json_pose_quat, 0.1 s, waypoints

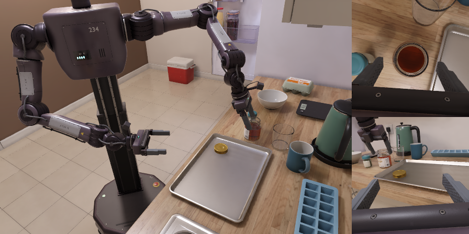R 390 234 86, 31 95 0, 95 -31 0, 110. L 357 622 88, 23 33 -92, 82 -58 0, 93. Camera 1154 148 684, -83 15 -53, 22 97 -7
{"right": {"position": [0.390, 0.234, 0.086], "rotation": [0.415, -0.572, -0.416, -0.572], "gripper": 0.110}, "left": {"position": [0.357, 0.622, 0.088], "rotation": [0.095, -0.869, -0.449, -0.182], "gripper": 0.093}}

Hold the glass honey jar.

{"right": {"position": [0.389, 0.234, 0.087], "rotation": [0.411, -0.574, -0.413, -0.575]}, "left": {"position": [0.366, 0.633, 0.056], "rotation": [0.097, -0.869, -0.448, -0.186]}}
